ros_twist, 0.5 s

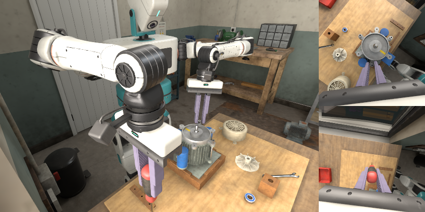R 583 -299 260, 0 0 -100, -98 -18 0, 29. L 394 56 185, 12 -17 -98, -59 -81 7, 18. Base. Camera 808 -420 597, -73 49 -49, 57 82 -2

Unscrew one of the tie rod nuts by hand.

right_twist: {linear: {x: 0.000, y: 0.000, z: 0.000}, angular: {x: 0.00, y: 0.00, z: 0.00}}
right_gripper: {position: 0.000}
left_twist: {linear: {x: 0.000, y: -0.001, z: 0.000}, angular: {x: 0.09, y: -0.12, z: -0.66}}
left_gripper: {position: 0.010}
cmd_vel: {linear: {x: 0.000, y: 0.000}, angular: {z: 0.000}}
